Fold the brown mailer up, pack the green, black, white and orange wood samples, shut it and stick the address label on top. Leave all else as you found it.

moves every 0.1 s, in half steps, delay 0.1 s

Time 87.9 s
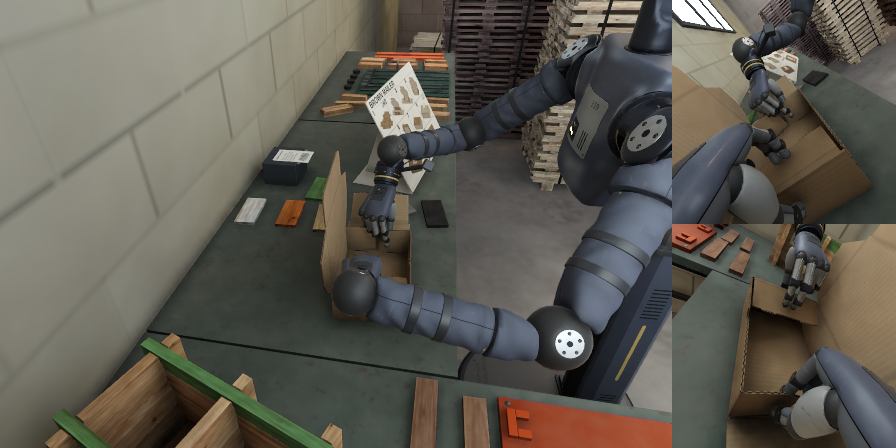C535 R526668465512598485446493416000t514539624i517551626m506545563r489544556l478541550e591635543 L513661414504596528485528405049t515483624i524420625m506419624r490460565l479460558e578635360

L497512497469500503500t500489498i499507499m500507499r500500497
L499510498469500503500t500488498i500509499m500507500r500500497l501500498
L498508504467500505500t500489498i500509499m500508500l500499498
L499508508466500506500i500509499r500499498l500499498
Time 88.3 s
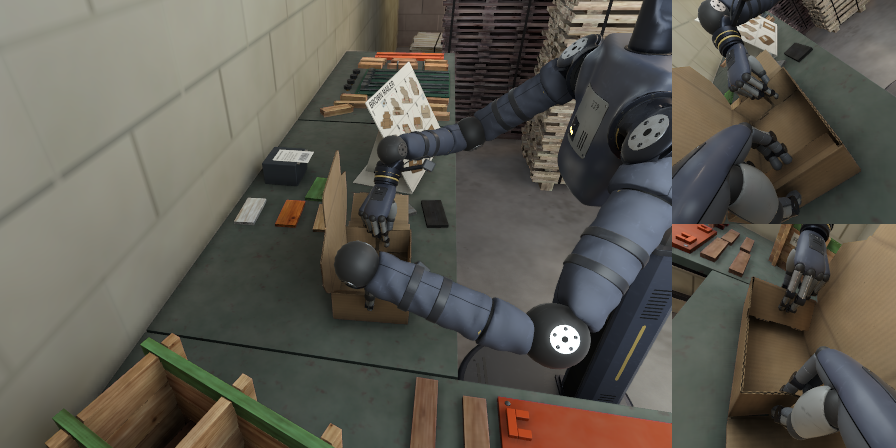C535 R526668465512598485446493416000t514539624i517551626m506545563r489544556l478541550e591635543 L513663413500600504485504401031t515474623i523428625m506428624r490460561l479460556e576633359

L499508508467500505500t501487497i499509499m500507499
L498510507471500504500t501484496i499508499m500507499
L498510504481500503500t501482495
L498508501t501480495i500507499m500506499
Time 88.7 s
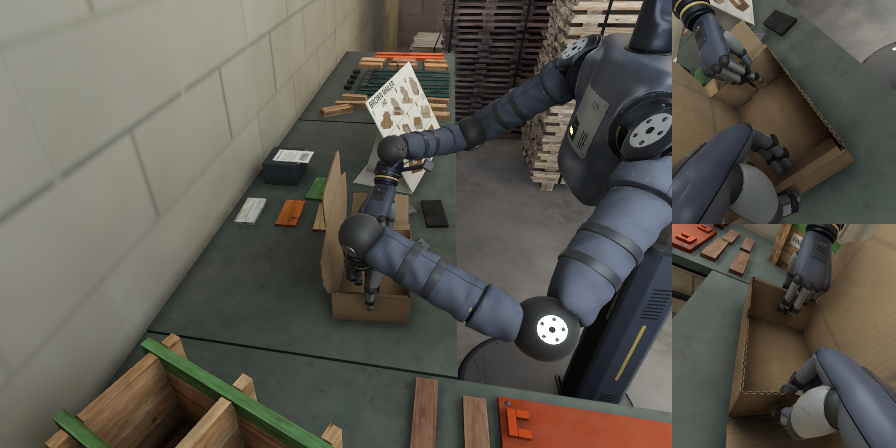C535 R526668465512598485446493416000t514539624i517551626m506545563r489544556l478541550e591635543 L513664413497598480486480403022t515472623i523436624m506435624r490459560l479459554e572630361

Lt502479494i500507498m499506498r499499499
L498506501t502479494i499508498m499507498l500500499
L498506501t502478492i499509497m499508497
L497506500t502477492i499510497m500509497
